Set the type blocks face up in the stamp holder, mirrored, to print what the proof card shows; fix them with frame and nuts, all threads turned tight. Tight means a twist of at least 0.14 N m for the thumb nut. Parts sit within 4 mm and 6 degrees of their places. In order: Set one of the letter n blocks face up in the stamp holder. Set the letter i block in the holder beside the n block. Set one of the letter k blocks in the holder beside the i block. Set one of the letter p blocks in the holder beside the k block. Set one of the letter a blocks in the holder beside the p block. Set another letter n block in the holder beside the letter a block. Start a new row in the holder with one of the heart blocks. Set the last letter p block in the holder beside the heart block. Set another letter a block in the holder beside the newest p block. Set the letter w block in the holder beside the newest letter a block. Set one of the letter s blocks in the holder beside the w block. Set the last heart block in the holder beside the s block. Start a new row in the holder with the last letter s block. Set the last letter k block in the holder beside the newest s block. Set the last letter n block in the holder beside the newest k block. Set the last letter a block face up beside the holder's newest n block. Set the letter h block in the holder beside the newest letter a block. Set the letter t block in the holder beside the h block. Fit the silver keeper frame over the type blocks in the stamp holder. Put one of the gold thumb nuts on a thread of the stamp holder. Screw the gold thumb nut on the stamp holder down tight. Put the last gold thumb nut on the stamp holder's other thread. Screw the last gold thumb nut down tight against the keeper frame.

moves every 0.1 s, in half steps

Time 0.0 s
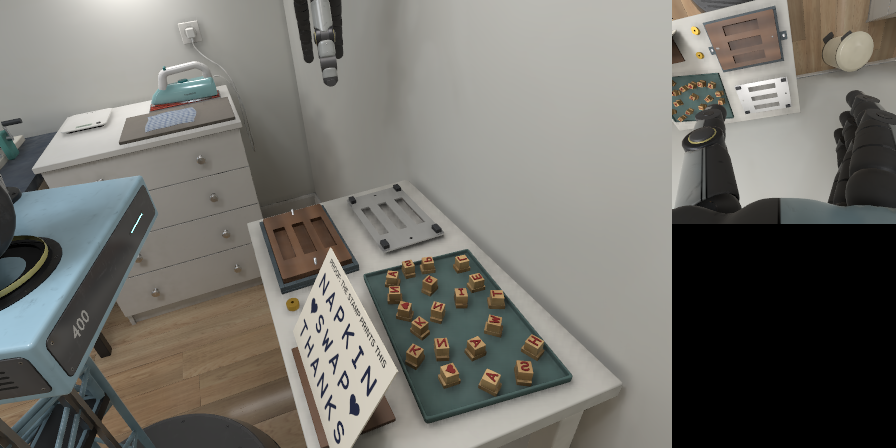C534 R489547446501600500491500600152t500408676i530590678m500590678r470590678e419427369

hold
B495500500
B482500500
B466500500
B453500500
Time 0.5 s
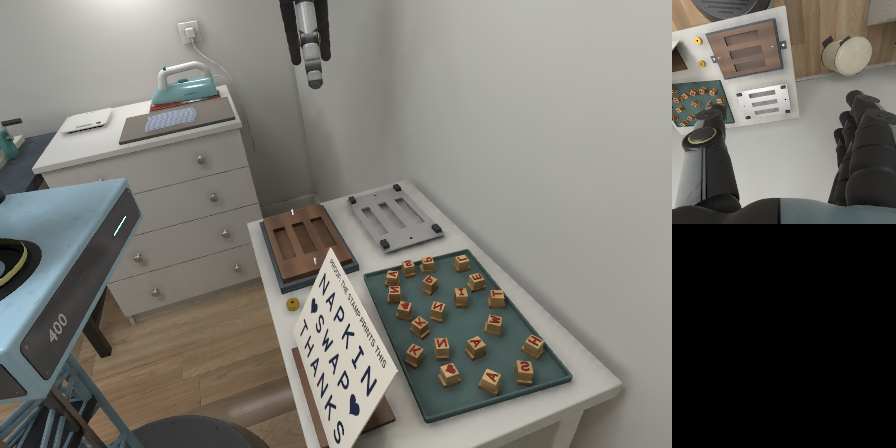C534 R483547445500600500491500600152t500408676i530590678m500590678r470590678e413427368

B448500500
B451500500
B462500500
B477500500
hold
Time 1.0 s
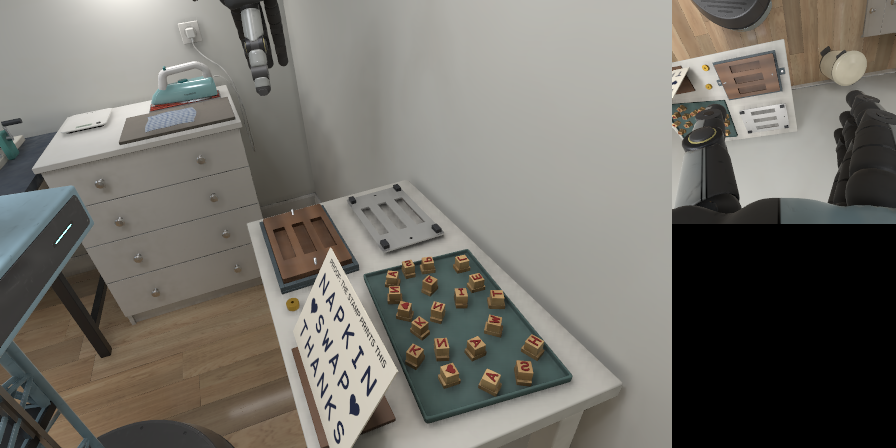C534 R461546444501600500491500600152t500408676i530590678m500590678r470590678e391427367

hold
hold
hold
hold
hold
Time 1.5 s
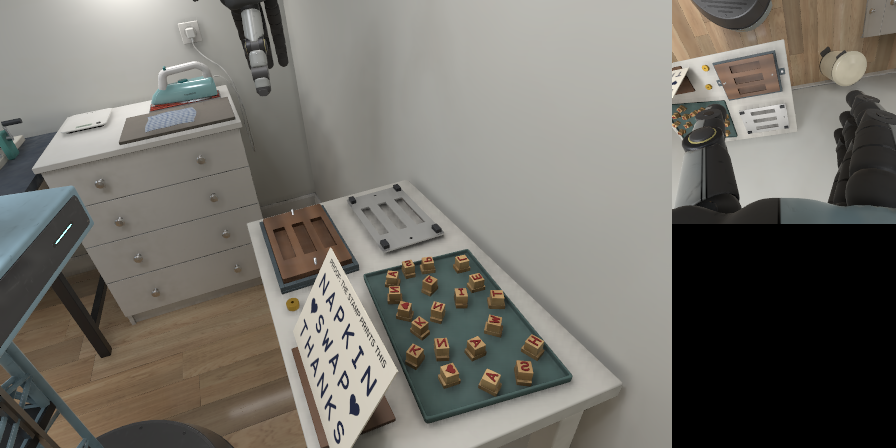C534 R461547444501600500491500600152t500408676i530590678m500590678r470590678e391427367

hold
Ri500507497r500507497
Ri500517491r500517491
Ri500523487r500523487
Ri500522486r500522486
Ri500516489r500516489
